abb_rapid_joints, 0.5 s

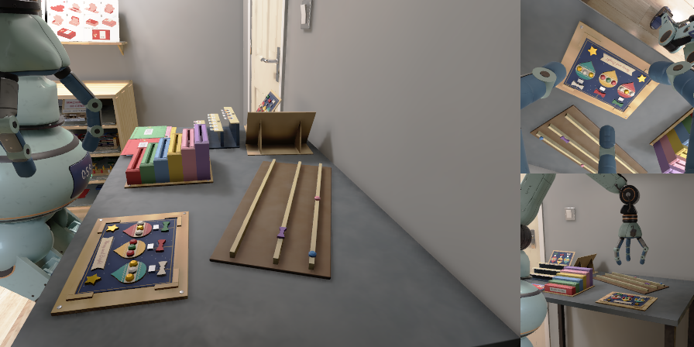R joints 69 19 105 10 53 -166, 163 -433 201, 0 0 -100, -2 100 0, 85, tips 0 -50 147, 44 25 147, -44 25 147. Torso joints 257. Base. Camera 349 -848 336, 18 90 -40, 98 -19 2
MoveAbsJ [68.7,18.8,105.5,10.2,52.9,-165.6], vmax, fine, tool0;
g_MoveTo 84.6;
Set_thumb [0.0,-50.1,146.7];
Set_index [43.7,25.2,146.8];
Set_middle [-43.6,25.1,146.5];
Set_torso [256.8];
Set_base [0.0,0.0,0.0];

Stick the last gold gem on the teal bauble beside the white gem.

Stop;
